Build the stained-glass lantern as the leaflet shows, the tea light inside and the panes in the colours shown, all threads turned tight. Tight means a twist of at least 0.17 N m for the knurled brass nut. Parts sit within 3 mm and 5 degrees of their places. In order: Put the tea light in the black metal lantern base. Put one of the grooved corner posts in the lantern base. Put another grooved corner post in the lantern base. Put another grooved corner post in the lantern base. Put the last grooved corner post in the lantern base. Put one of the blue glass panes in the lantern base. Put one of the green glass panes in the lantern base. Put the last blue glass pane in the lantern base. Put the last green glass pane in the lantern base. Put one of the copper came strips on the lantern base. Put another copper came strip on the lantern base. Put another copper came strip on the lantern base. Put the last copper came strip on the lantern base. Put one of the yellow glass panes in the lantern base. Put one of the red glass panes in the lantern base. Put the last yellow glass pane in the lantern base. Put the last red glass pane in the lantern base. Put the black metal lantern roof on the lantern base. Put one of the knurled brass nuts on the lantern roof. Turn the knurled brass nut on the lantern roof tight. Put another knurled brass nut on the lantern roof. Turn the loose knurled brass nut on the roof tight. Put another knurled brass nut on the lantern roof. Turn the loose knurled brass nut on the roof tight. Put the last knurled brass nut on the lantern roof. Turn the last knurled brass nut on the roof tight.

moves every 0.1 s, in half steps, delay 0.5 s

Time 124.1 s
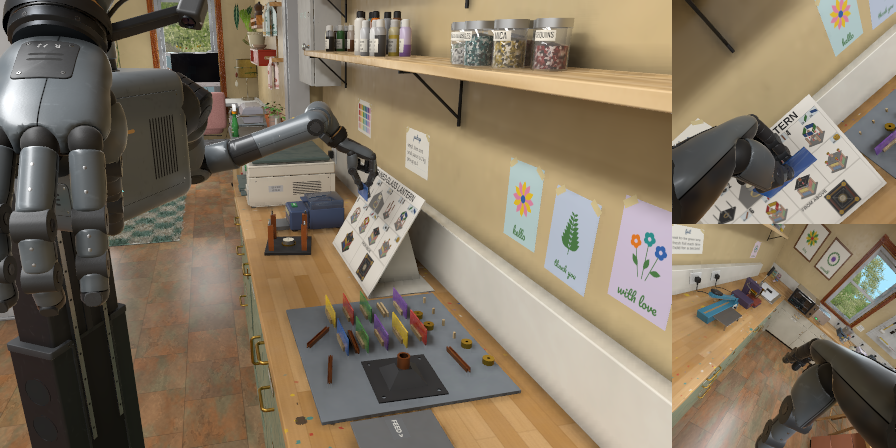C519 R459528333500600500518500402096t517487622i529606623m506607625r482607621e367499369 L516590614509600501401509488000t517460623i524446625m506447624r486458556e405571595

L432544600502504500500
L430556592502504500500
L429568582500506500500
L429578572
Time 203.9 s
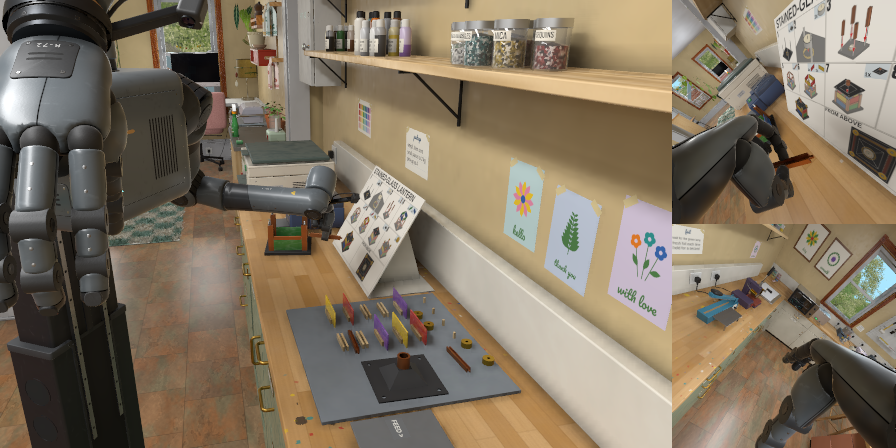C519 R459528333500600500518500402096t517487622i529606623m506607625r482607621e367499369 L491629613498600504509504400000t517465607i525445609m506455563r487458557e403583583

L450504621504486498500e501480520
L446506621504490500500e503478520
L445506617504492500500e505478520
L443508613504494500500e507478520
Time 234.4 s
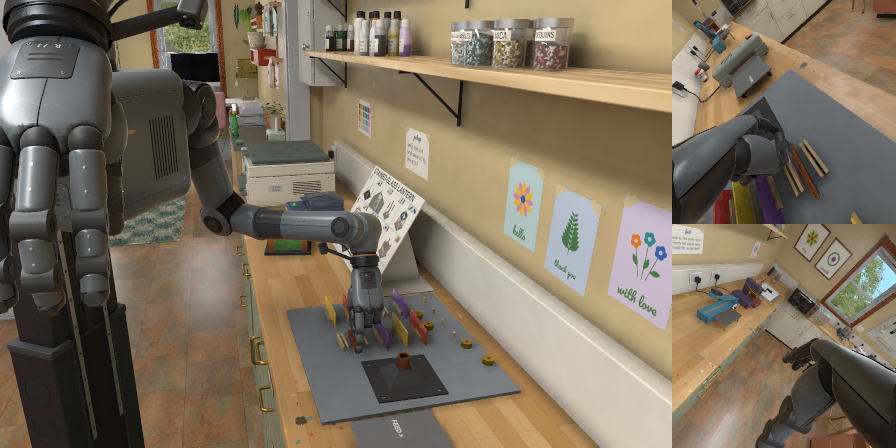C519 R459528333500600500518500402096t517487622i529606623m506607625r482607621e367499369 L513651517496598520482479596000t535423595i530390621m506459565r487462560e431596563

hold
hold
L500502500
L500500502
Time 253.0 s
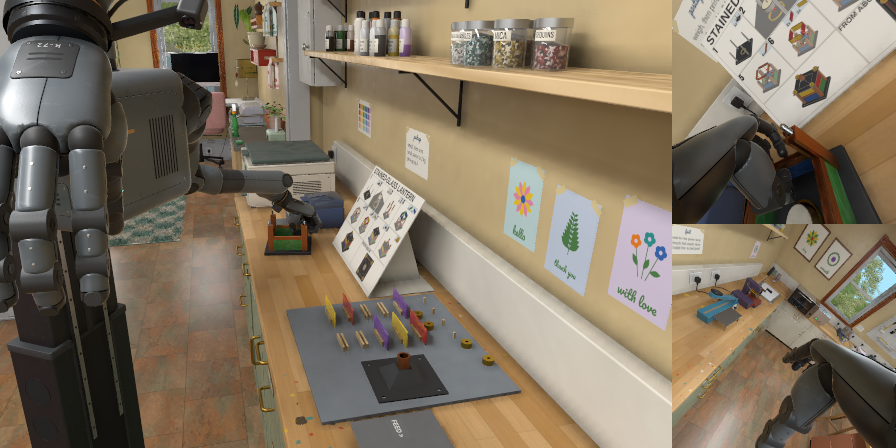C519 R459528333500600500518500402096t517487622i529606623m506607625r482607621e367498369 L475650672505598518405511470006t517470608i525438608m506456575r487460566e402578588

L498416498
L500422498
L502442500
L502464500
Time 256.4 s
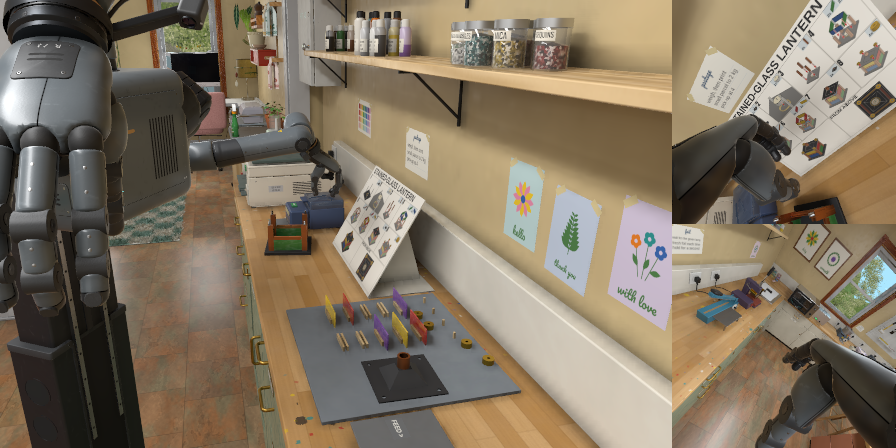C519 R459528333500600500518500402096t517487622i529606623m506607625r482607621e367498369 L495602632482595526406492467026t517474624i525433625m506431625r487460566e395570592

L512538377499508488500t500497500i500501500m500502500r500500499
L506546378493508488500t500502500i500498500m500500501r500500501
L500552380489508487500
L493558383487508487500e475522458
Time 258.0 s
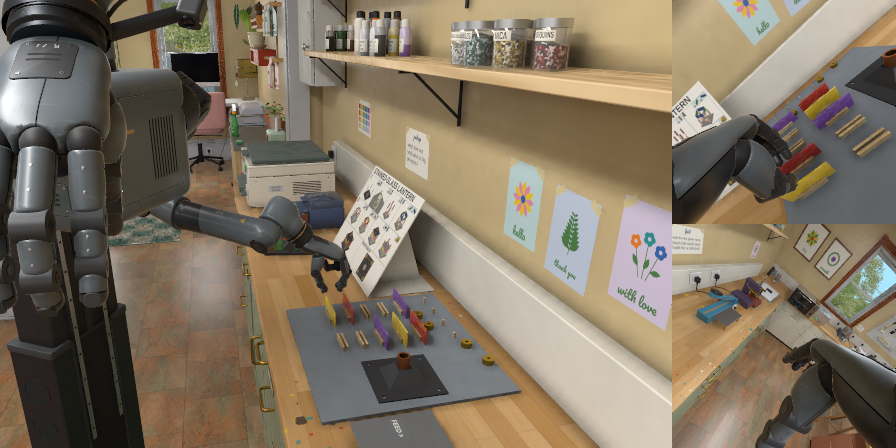C519 R459528333500600500518500402096t517487622i529606623m506607625r482607621e367499369 L497639544509600503403509479020t517471623i525436624m506435625r487460566e384585565

hold
hold
L500500500
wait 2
L502510500
L502520502
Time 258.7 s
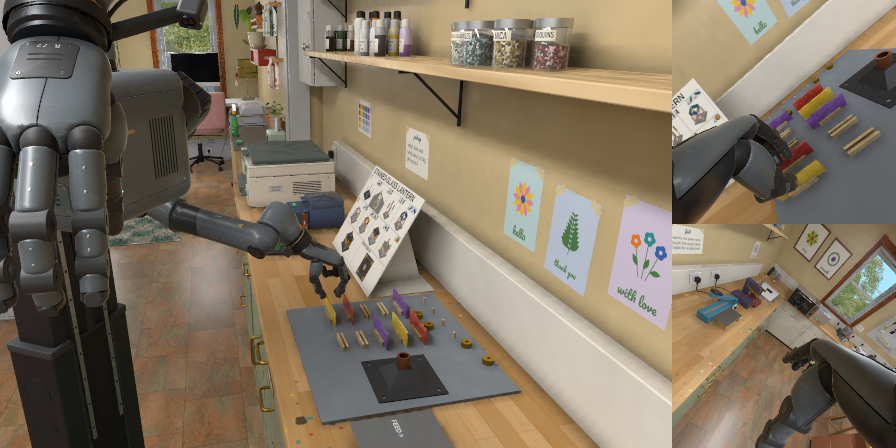C519 R459528333500600500518500402096t517487622i529606623m506607625r482607621e367499369 L497640543509600502403509479020t517471623i525436624m506435625r487460566e383585565

L502532504
L500538504e504504496
L500536502e504504498
L500526502
L500514500
hold
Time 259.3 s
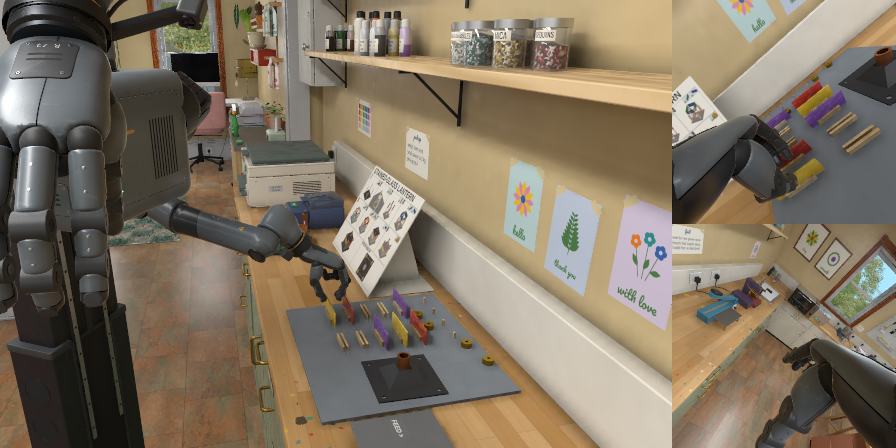C519 R459528333500600500518500402096t517487622i529606623m506607625r482607621e367499369 L497644544509600502403509479020t517471623i525436624m506435625r487460566e384586564

hold
hold
Lt500496500i500504500m500506499
hold
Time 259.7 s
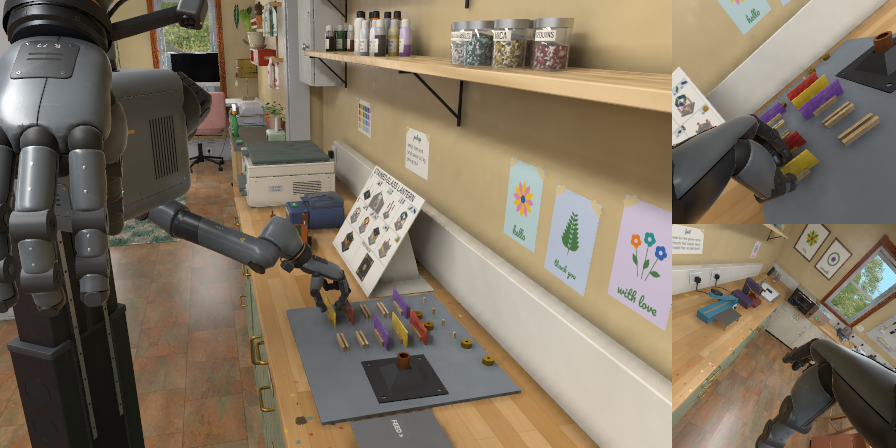C519 R459528333500600500518500402096t517487622i529606623m506607625r482607621e367499369 L497649544509600502403509479020t517471623i525436624m506435625r487460566e385586564

Lt500496500i500504500m500506499
Lt500496500i500504500m500505500
Li500504500
Lt500497500i500504500m500504500
Lt500496500i500504500m500505500
Li500504500
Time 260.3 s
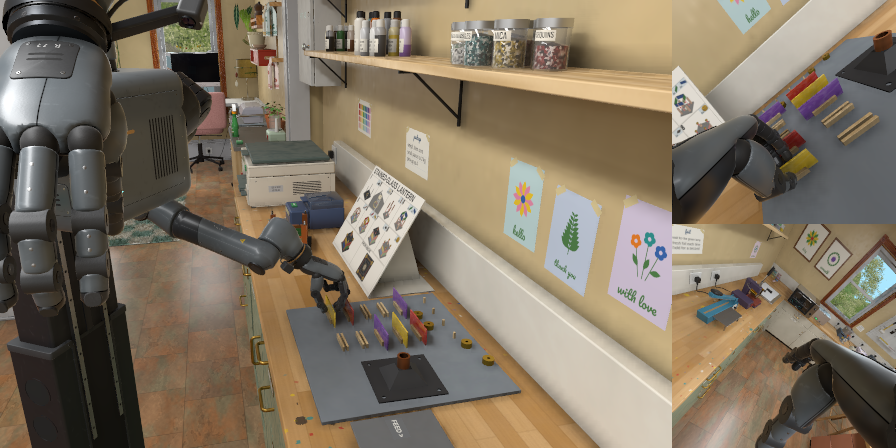C519 R459528333500600500518500402096t517487622i529606623m506607625r482607621e367499369 L497649544509600502403509479011t517468623i525439624m506441624r487460566e384586563

Li500505500m500501500
Lt500496499i500501500m500502499
Lt501487495i500504497m500506496r500500498
Lt502479491i499508495m500510494r500500497
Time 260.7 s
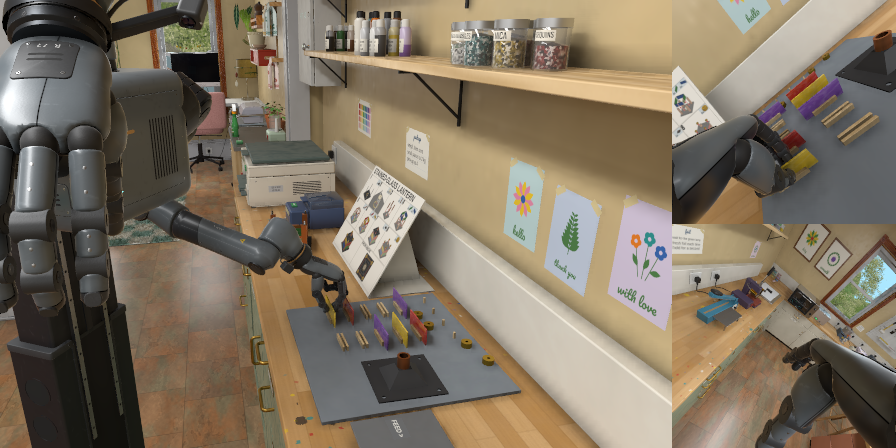C519 R459528333500600500518500402096t517487622i529606623m506607625r482607621e367499369 L497649544509600502403509479004t517465623i524443624m506445624r487460566e384586563

Lt503479491i499510496m500511494
Li499510496r500500497
Lr500500497
hold
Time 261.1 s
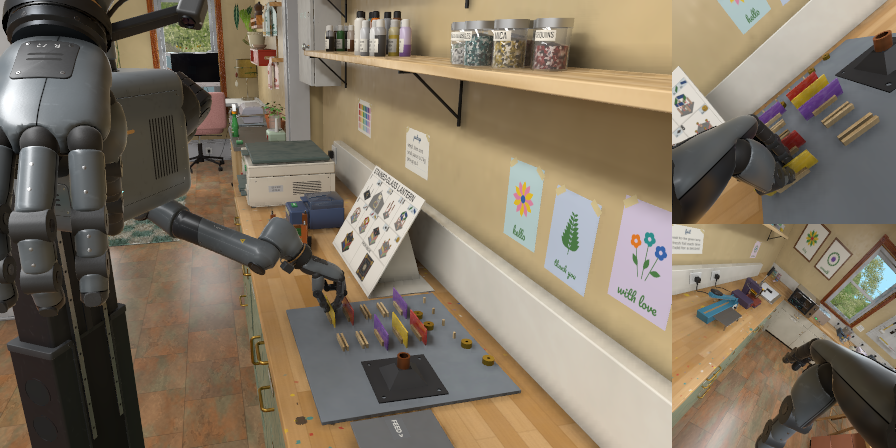C519 R459528333500600500518500402096t517487622i529606623m506607625r482607621e367499369 L497649544509600502403509479000t517463624i524446625m506447625r487460566e385586563

Lr500500497
L500492500
L500480500
L502460504r500499498
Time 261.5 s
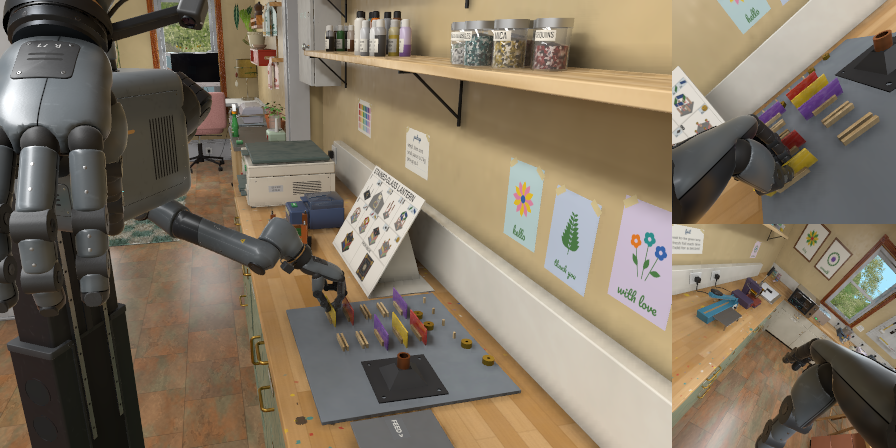C519 R459528333500600500518500402096t517487622i529606623m506607625r482607621e367499369 L497649544509600502403509479000t517461623i524447624m506447624r487460563e384586563

L507438512
L520426533
L538424565r500499499
L546426589e536480568
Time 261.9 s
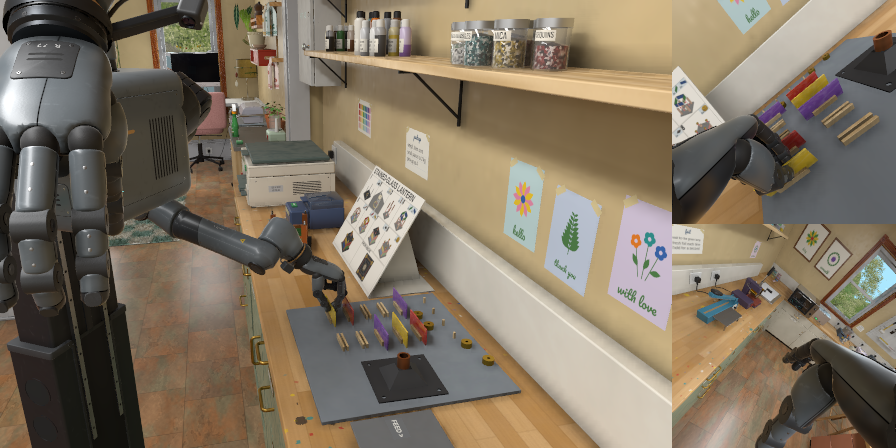C519 R459528333500600500518500402096t517487622i529606623m506607625r482607621e367499369 L497648544509600502403509479000t517461623i524447624m506447624r487460559e384586564

L545430605e533468574
L539436613500502500500e526458572
L528442620
L518450625500502498500
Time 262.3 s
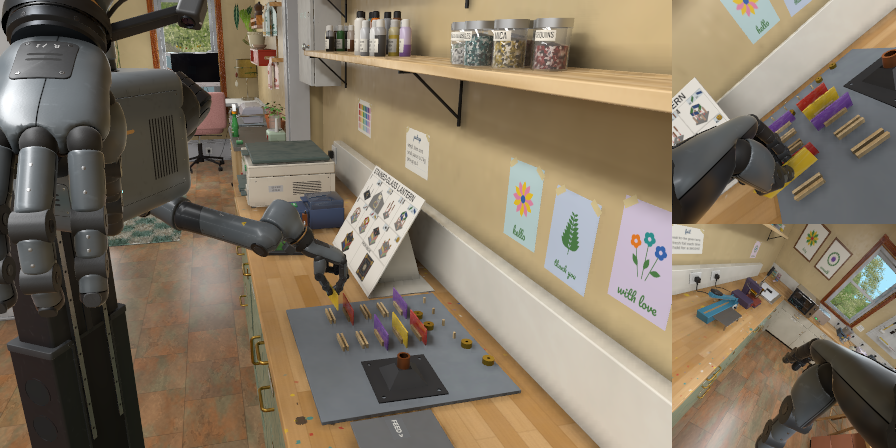C519 R459528333500600500518500402096t517487622i529606623m506607625r482607621e367499369 L501633551509600502403509479000t517461623i524446624m506448624r487458557e387584571

L508458629500504500500
L500468628500504500500
L492474632500504500500
L484482633500504498500
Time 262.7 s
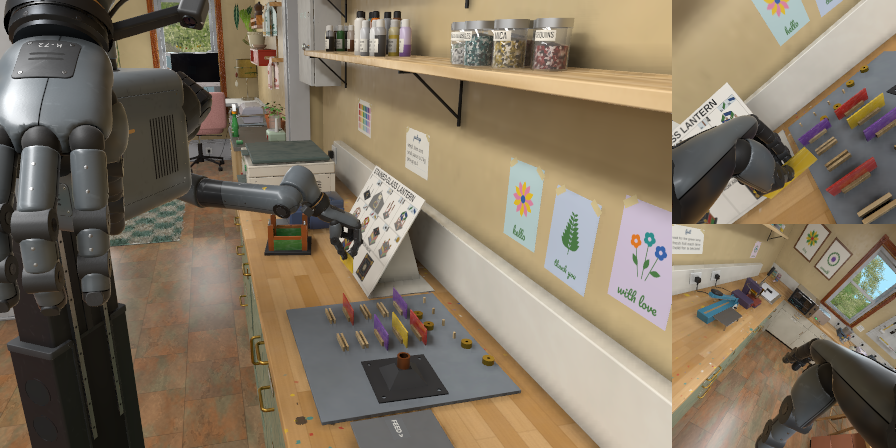C519 R459528333500600500518500402096t517487622i529606623m506607625r482607621e367498369 L509621572509600502402509480000t517461623i524446624m506448624r487458557e393576586

L476488633500504498500e493460520
L466494630500504500500e498496502
L456500629500506500500e502504500
L448510623500508500500e504492506
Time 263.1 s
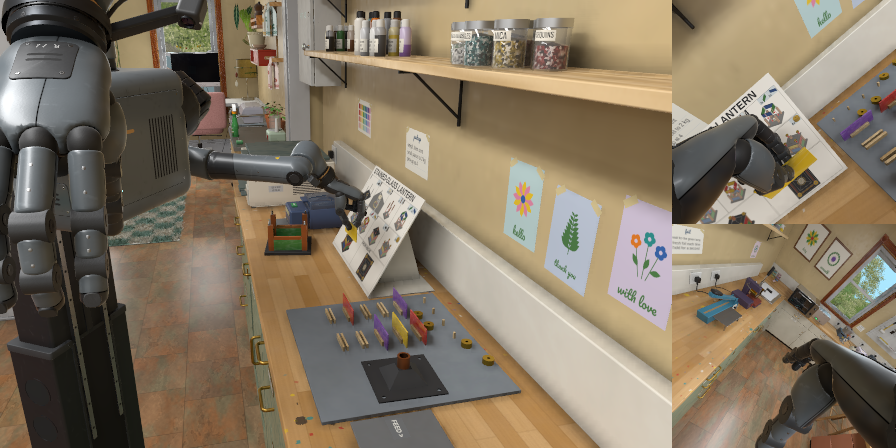C519 R459528333500600500518500402096t517487622i529606623m506607625r482607621e367498369 L511613599509600501402509483000t517461623i524446624m506448624r487458557e392563596

L442516619502508500500
L433522614502508500500
L423526607502508500500
L420530593502508500500
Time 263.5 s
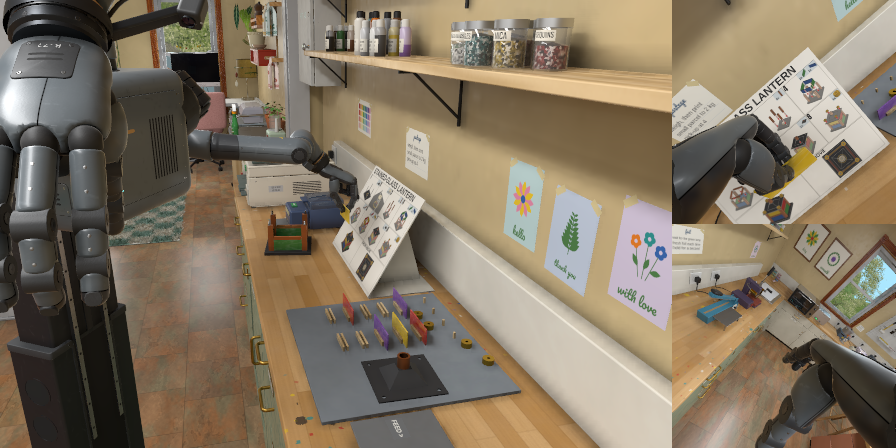C519 R459528333500600500518500402096t517487622i529606623m506607625r482607621e367499369 L503611632509600500401509487000t517461623i524446624m506448624r487458557e392559598

L423532573502508500500
L439526552500508500500
L458518533
L479510517502502500500
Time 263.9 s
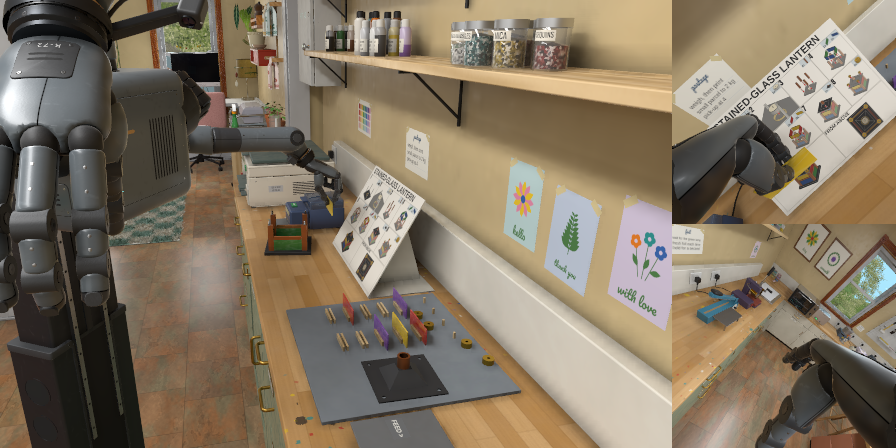C519 R459528333500600500518500402096t517487622i529606623m506607625r482607621e367499369 L491615653509600500401509492000t517461623i524446624m506448624r487458557e394557600

L492504505
hold
L498500500500500502500
hold
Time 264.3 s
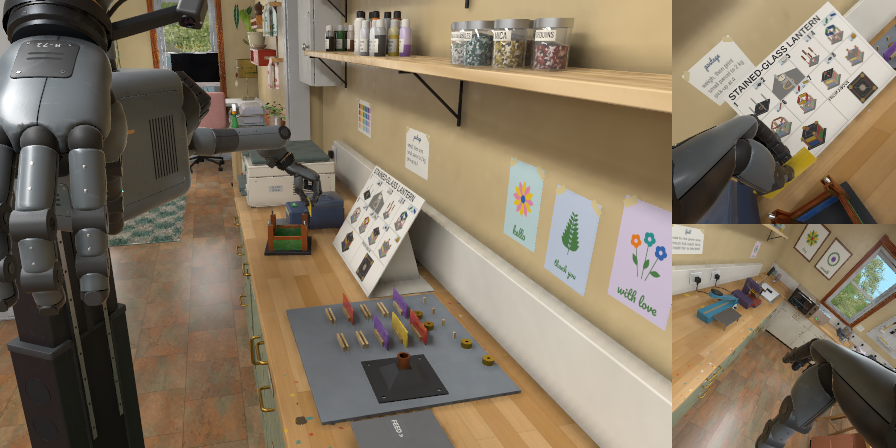C519 R459528333500600500518500402096t517487622i529606623m506607625r482607621e367499369 L477621668510600500400510498000t517461623i524446624m506448624r487458557e397559600

L500500500
hold
hold
hold
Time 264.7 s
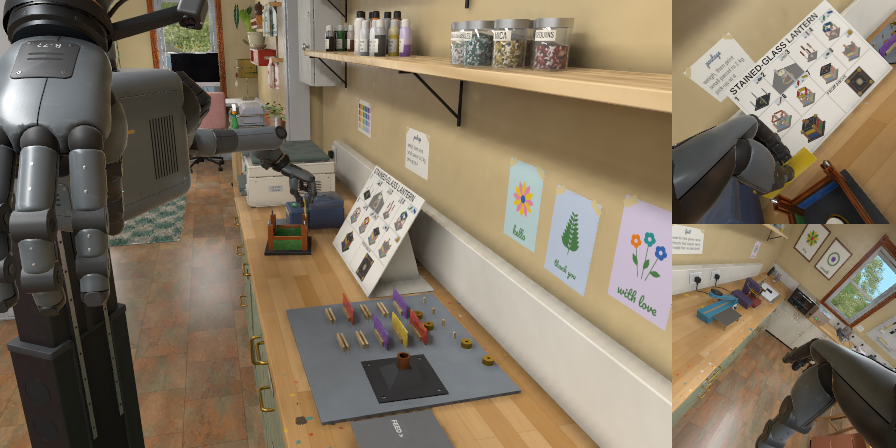C519 R459528333500600500518500402096t517487622i529606623m506607625r482607621e367499369 L475622669509600500400509498000t517461623i524446624m506448624r487458557e397559600

L500506500504506500500
L500512500508512503500
L502518498510512503500
L502518498510510503500
L500518498
L498514500
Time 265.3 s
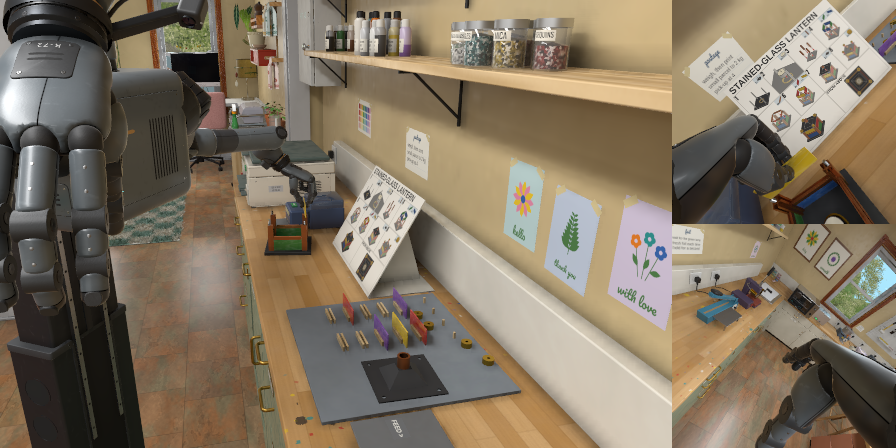C519 R459528333500600500518500402096t517487622i529606623m506607625r482607621e367499369 L475623669509600501400509499000t517461623i524446624m506448624r487458557e398559600

L498510498
L500506496
L500504496
L502506498498500500500
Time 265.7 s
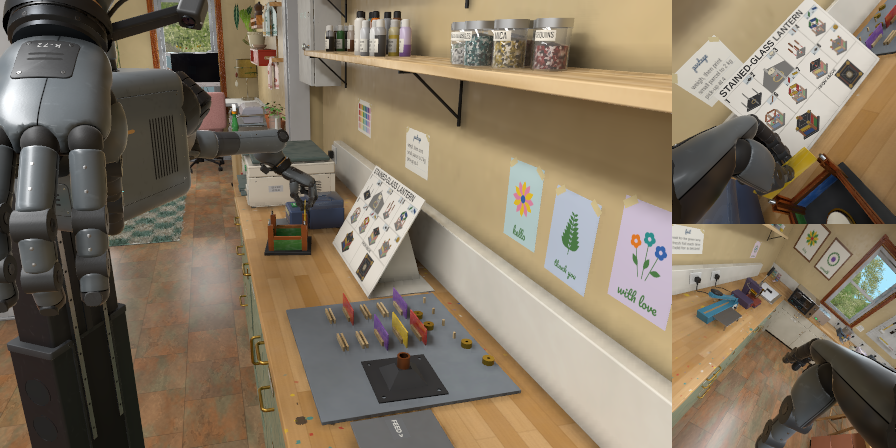C519 R459528333500600500518500402096t517487622i529606623m506607625r482607621e367499369 L475627669507600507401507508000t517461623i524446624m506448624r487458557e399560600

L502508500496500500500
L500506502
L498504502498500500500
hold
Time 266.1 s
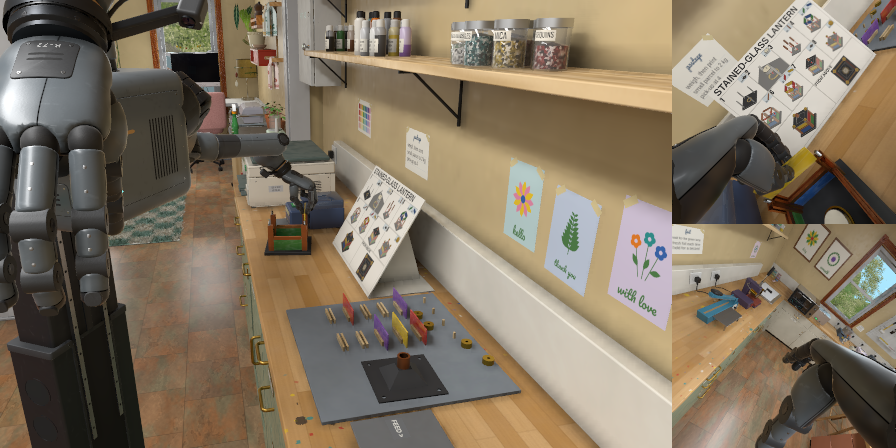C519 R459528333500600500518500402096t517487622i529606623m506607625r482607621e367499369 L475628669507600507401507507000t517461623i524446624m506448624r487458557e399561600

hold
L500504502496500500500
L500512504494500500500
L502518506494500500500
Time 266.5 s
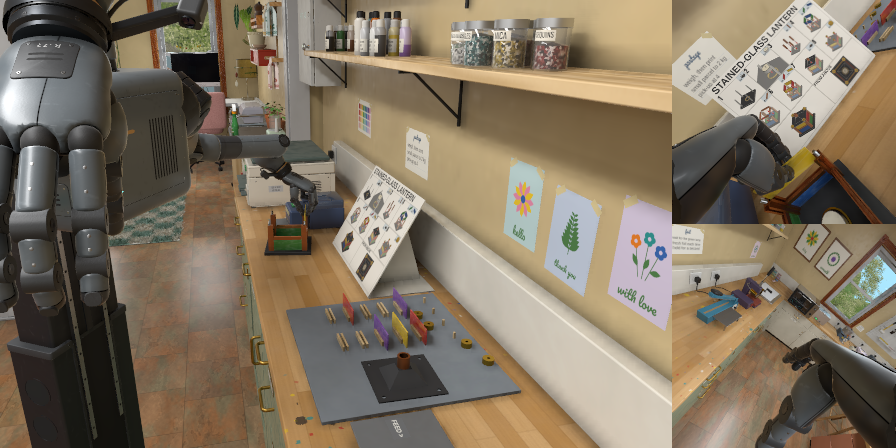C519 R459528333500600500518500402096t517487622i529606623m506607625r482607621e367499369 L475630669507600505401507507000t517461623i524446624m506448624r487458557e401562600

L502522506496500500500
L500524502
L498524500
L498520500
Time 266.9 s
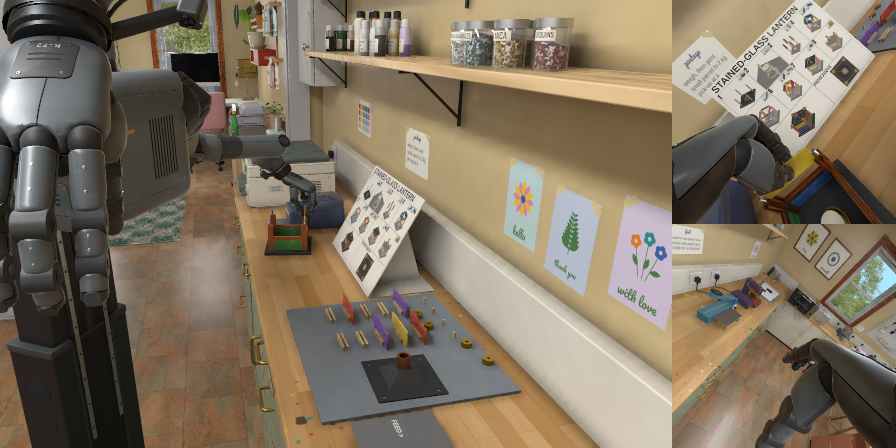C519 R459528333500600500518500402096t517487622i529606623m506607625r482607621e367499369 L475631669508600502401507507000t517461623i524446624m506448624r487458557e403562600

L500516500
L500510500
hold
hold
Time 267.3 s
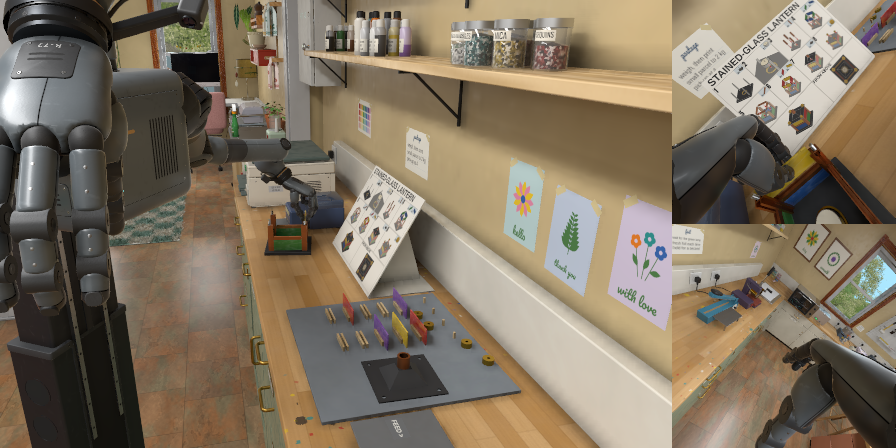C519 R459528333500600500518500402096t517487622i529606623m506607625r482607621e367499369 L475636669508600500401508507000t517461623i524446624m506448624r487458557e407564600

hold
Lt501490497i500505498m500505498
Lt501500500i500501500m500501500
Lt500501500i500499500m500499500
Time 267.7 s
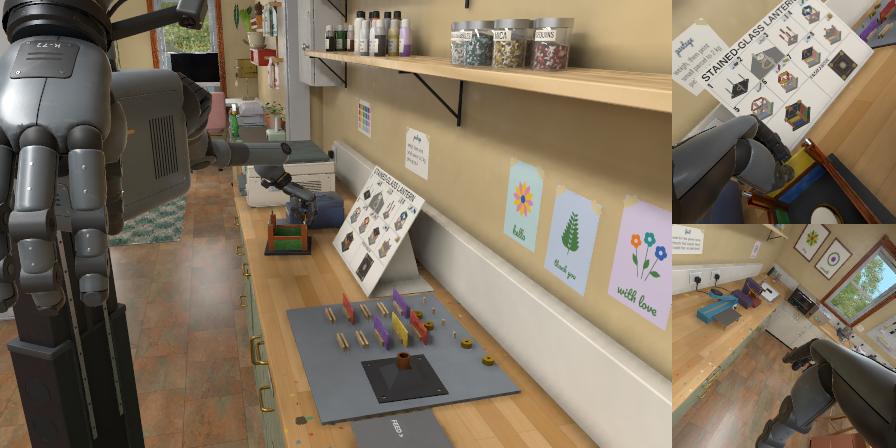C519 R459528333500600500518500402096t517487622i529606623m506607625r482607621e367499369 L475639669508600500401508507000t517461623i524446624m506448624r487458557e408564600

Lt500501500i500498500m500498500
Lt500501500i500498500
Lt500502500i500497500m500497500
Lt500507500i501494500m500492500r500501504
Li501494500m500492500r500502506
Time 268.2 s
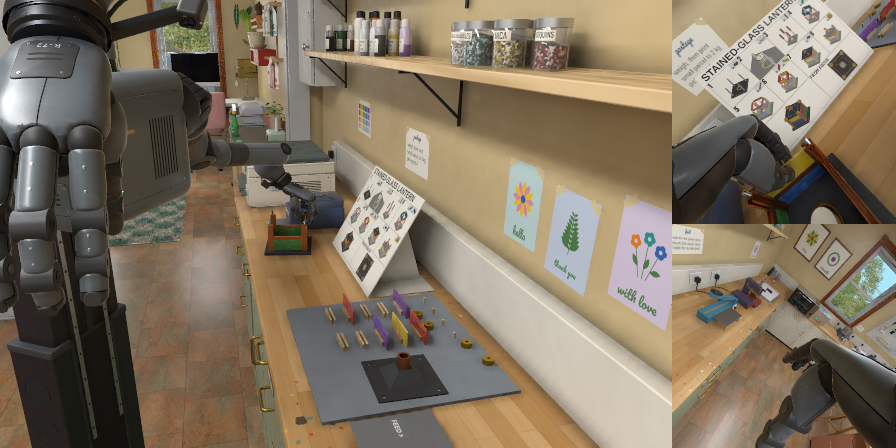C519 R459528333500600500518500402096t517487622i529606623m506607625r482607621e367499369 L475638669508600500401508507001t517463623i524445624m506447624r487458557e408564600

Lt499504500m500494500r500502506
Lr500501505
Li500499500r500500504
hold
hold
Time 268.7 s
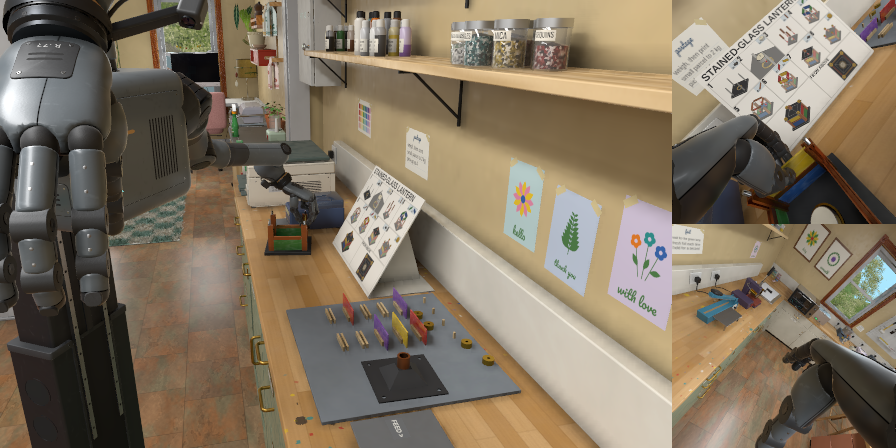C519 R459528333500600500518500402096t517487622i529606623m506607625r482607621e367499369 L475638669508600500401508507010t517467623i525440624m506441624r487459559e408564600

L500486500
L502470500
L504448496498500500500e474476506
L513436487t500501500i500499500m500499500
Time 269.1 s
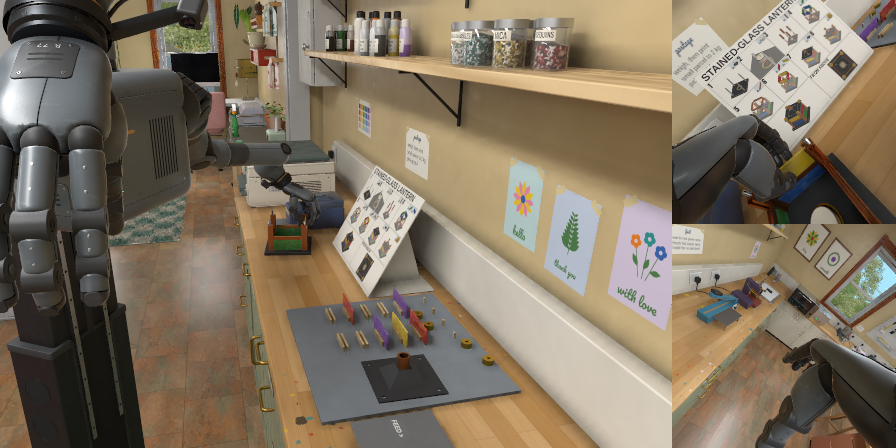C519 R459528333500600500518500402096t517487622i529606623m506607625r482607621e367499369 L475638669508600500401508507016t517470623i525437624m506437624r487460566e408564600

L538446468500498500500
L566468446500496500500m500499500
L585484425500494500500
L592490410500492500500
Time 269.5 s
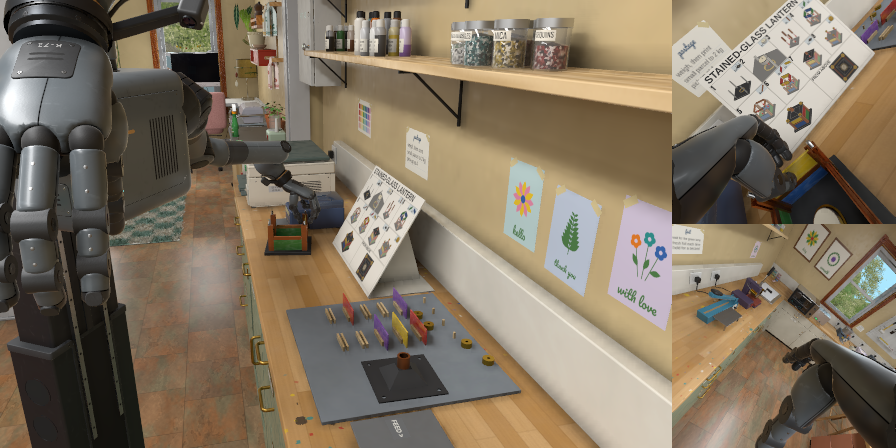C519 R459528333500600500518500402096t517487622i529606623m506607625r482607621e367499369 L475634669508600500401508507016t517470623i525437624m506437624r487460566e405562601

L589492399500492500500
L581492393498492500500
L571496388498492498500
L563498384500492498500
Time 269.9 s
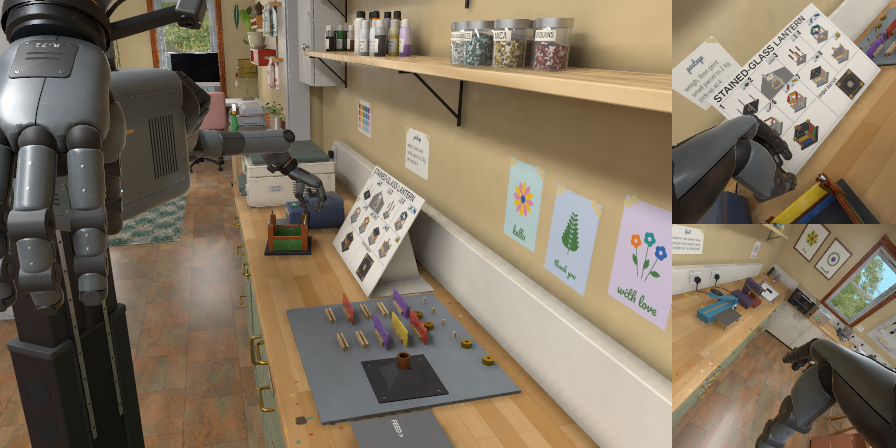C519 R458528333500600500518500402096t517487622i529606623m506607625r482607621e367499369 L485624661508600500400508505018t516470623i525436624m506436624r487460566e400560600

L554504377500490498500
L546506377500490500500
L536510374500492500500
L528514370500492498500
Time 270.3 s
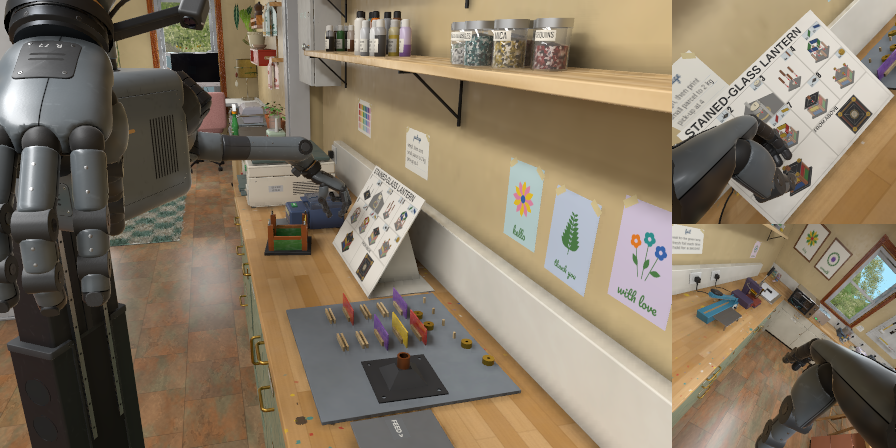C519 R459528333500600500518500402096t517487622i529606623m506607625r482607621e367498369 L505622636507600500400507498018t516470623i525436624m506436624r487460566e399561599

L516520371500492498500
L506522370500492500500
L496528371500492500500
L488532371500492500500
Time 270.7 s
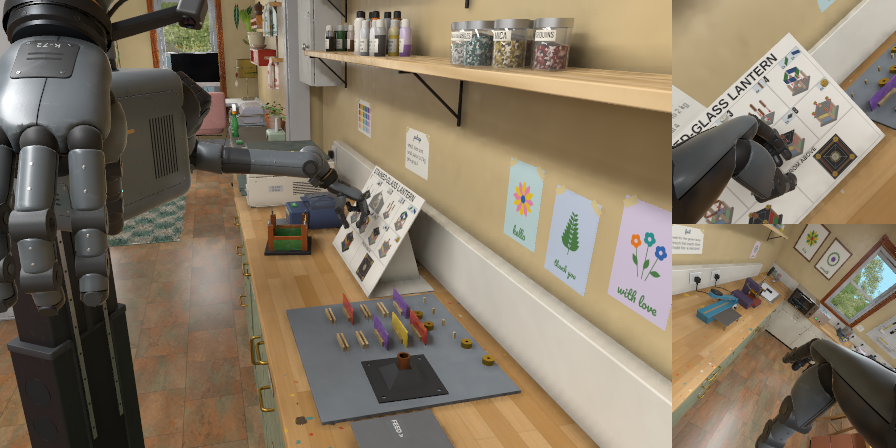C519 R459528333500600500518500402096t517487622i529606623m506607625r482607621e367498369 L514623613508600501401508492018t516470623i525436624m506436624r487460566e399570594

L480536374500494500500
L474538380500494500500
L469538394500494500500
L469534414500494500500e475512450
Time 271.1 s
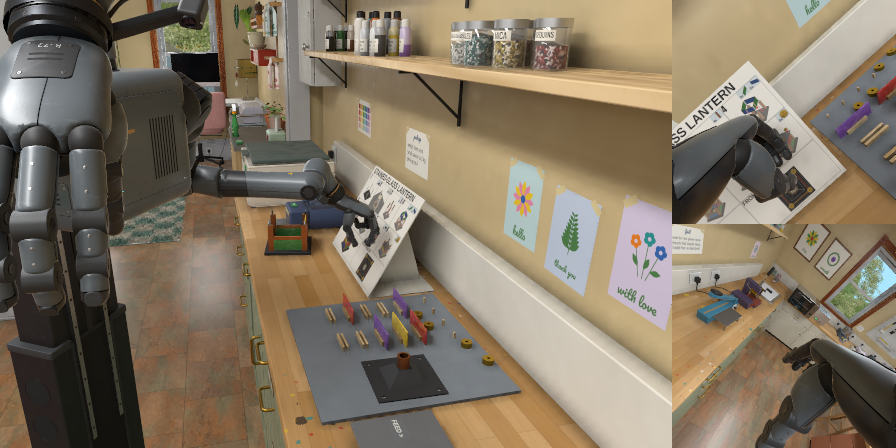C519 R459528333500600500518500402096t517487622i529606623m506607625r482607621e367498369 L517627585508600502401508486018t516470623i525436624m506436624r487460566e399583581

L476526440e483500485
L484518465e490498497
L493510486498500500500e496498500
hold
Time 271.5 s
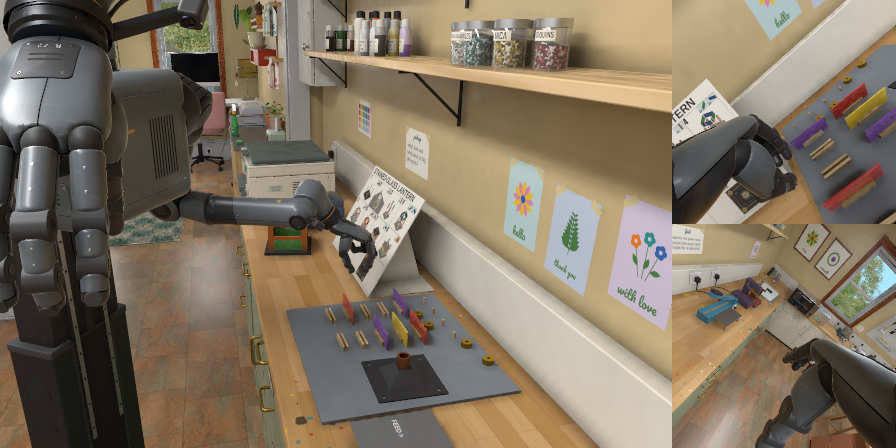C519 R459528333500600500518500402096t517487622i529606623m506607625r482607621e367499369 L513635558509600502402509481018t516470623i525436624m506436624r487460566e395591564

L500500500500500500500
hold
hold
hold
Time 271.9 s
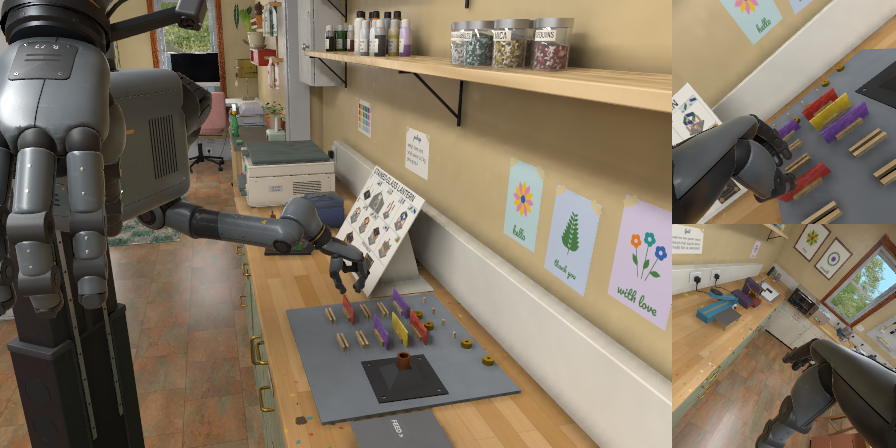C519 R459528333500600500518500402096t517487622i529606623m506607625r482607621e367499369 L508639547509600502403509479018t516470623i525436624m506436624r487460566e392591561

hold
L500510502
L500522502
L498534500e504500506
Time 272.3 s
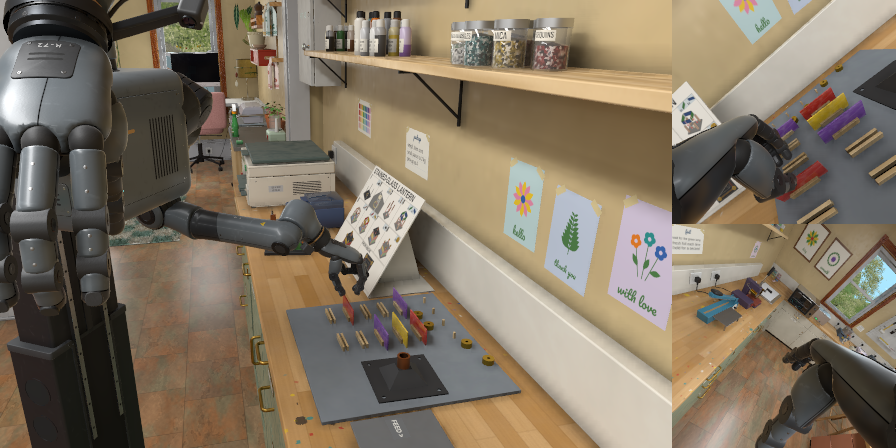C519 R459528333500600500518500402096t517487622i529606623m506607625r482607621e367499369 L508639546509600502403509479018t516470623i525436624m506436624r487460566e392591561

L498540500e505500510
L500536502e505498508
L500526502e505498508
L500514500e503498508
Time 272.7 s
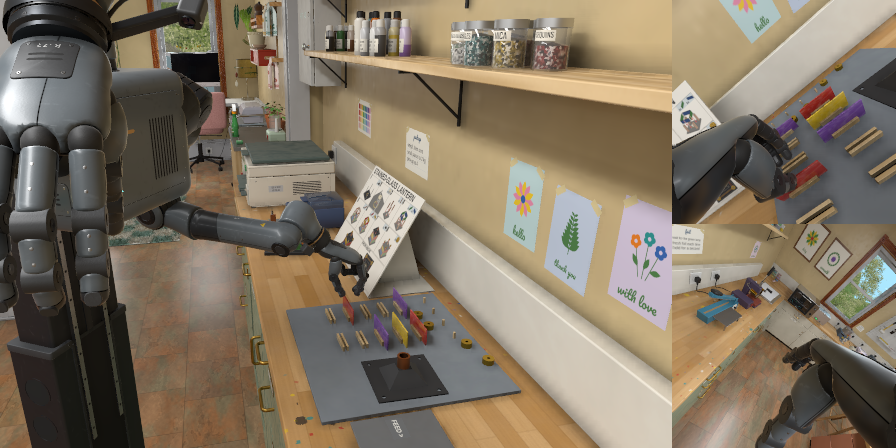C519 R459528333500600500518500402096t517487622i529606623m506607625r482607621e367499369 L508642547509600502403509479018t516470623i525436624m506436624r487460566e392591561

Le502500504
hold
hold
L500500500t500496500i500504500m500505500
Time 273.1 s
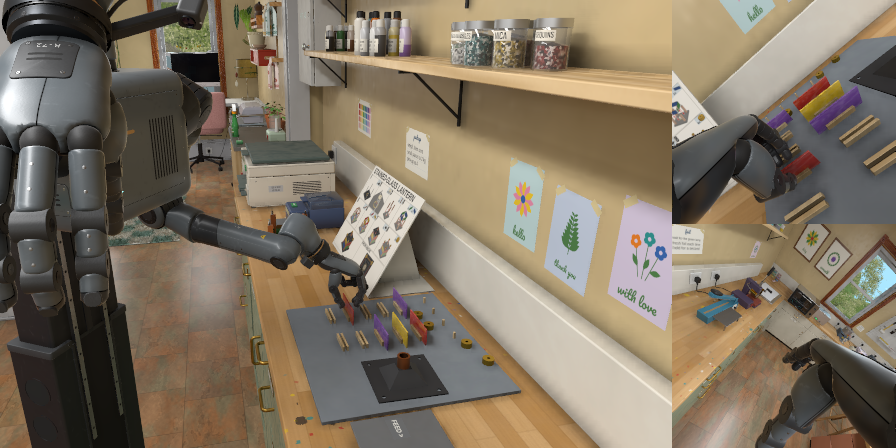C519 R459528333500600500518500402096t517487622i529606623m506607625r482607621e367499369 L508649547509600502403509479018t516470623i525436624m506436624r487460566e393591563

hold
Li500504500m500505500
Lt500497500i500504500m500505500
Lt500497500i500504500m500505500
Lt500497500i500504500m500505500
